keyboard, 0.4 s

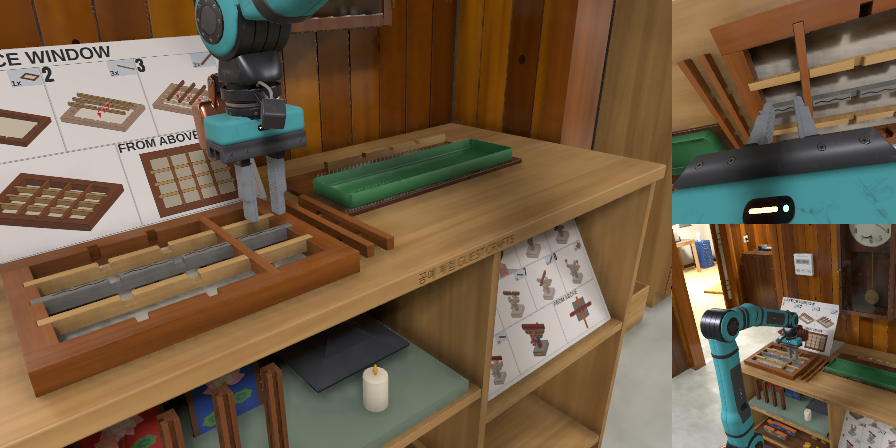R -100 234 616, 1 100 1, -81 1 -59, 28. Camera 307, -2 39 92, 100 4 0

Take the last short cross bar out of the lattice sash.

> a18 f18 s13
